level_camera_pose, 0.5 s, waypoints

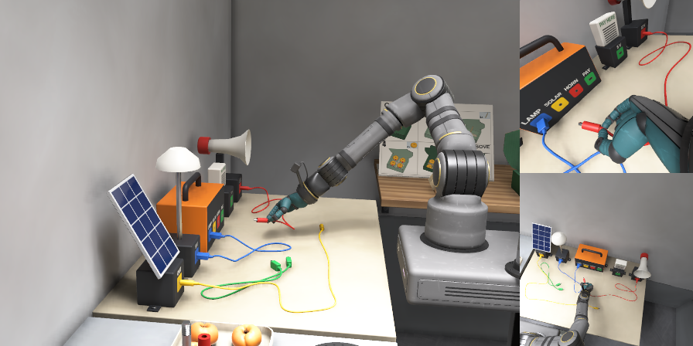R 29 526 1532, -65 54 -54, -33 44 84, 0, tips 15 31 91, 16 45 93, 6 37 53. Base. Camera 579, 0 25 97, 100 -1 0
R507632633435554446467544584000t500500500i500500500m500500500 B500500500

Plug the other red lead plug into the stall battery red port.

R490636641423561478515550585000t504524482i506478481 B500501500
